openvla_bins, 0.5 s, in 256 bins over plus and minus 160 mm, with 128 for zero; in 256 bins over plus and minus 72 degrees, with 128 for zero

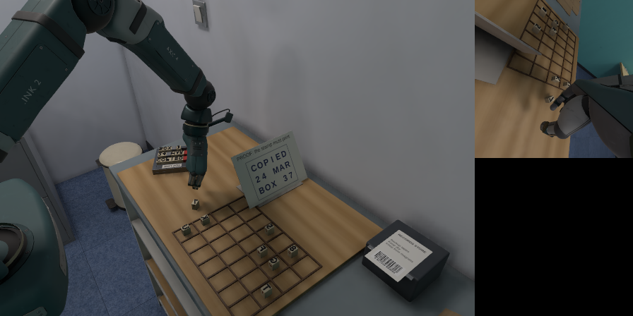R -116 56 928, -21 57 79, 5 82 -58, 17, tips 16 24 124, 16 69 125, 6 44 74. Base. Camera 655, -6 -81 -58

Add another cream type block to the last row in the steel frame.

129 154 107 107 165 145 44 128 128 128 128 128 128 128 128 128 128 128 128
